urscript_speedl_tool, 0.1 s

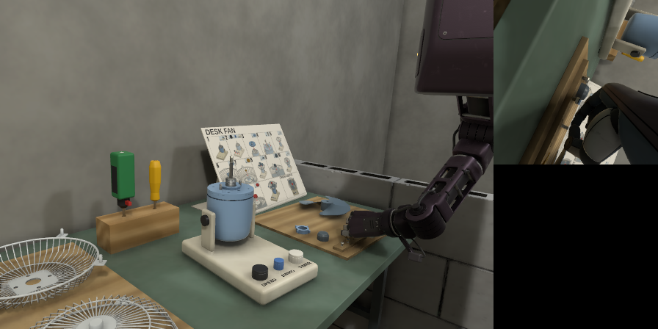R 289 332 825, -2 44 90, -100 4 -4, 0, tips 15 34 89, 16 43 91, 5 37 56, -8 35 50, -18 34 45. Base. Camera 363, 1 20 98, 100 -4 0

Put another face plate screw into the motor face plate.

speedl(in_tool([-0.007, 0.002, -0.004, -0.04, 0.06, -0.04]), a=5)
rq_move(255)
set_thumb([-0.003, -0.006, 0.009])
set_index([0.000, 0.000, 0.000])
set_middle([0.000, 0.000, 0.000])
set_ring([0.000, 0.000, 0.000])
set_little([0.000, 0.000, 0.000])
set_base([0.000, 0.000, 0.00])
